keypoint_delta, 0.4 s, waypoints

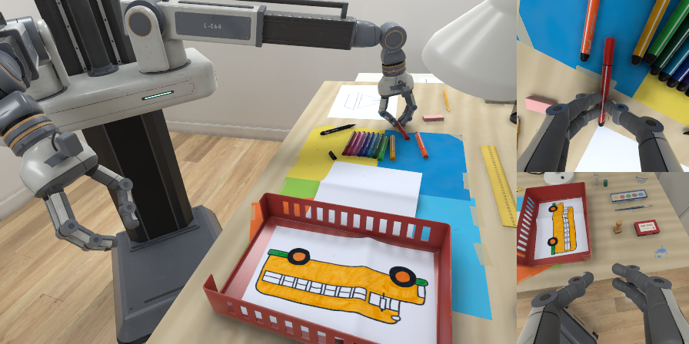R -234 303 356, 51 82 -28, -48 0 -88, 25, tips 0 -22 145, 12 21 147, -12 21 146. L 357 476 929, 17 99 -2, -99 17 0, 2, tips 0 10 145, 12 -9 146, -12 -9 146. Camera 496, -7 55 84, 99 12 0

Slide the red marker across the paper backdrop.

R499501499499498497504499505t500500500i500500499m500500500 L500501500505498500496500500t500501500i500501500m500501500
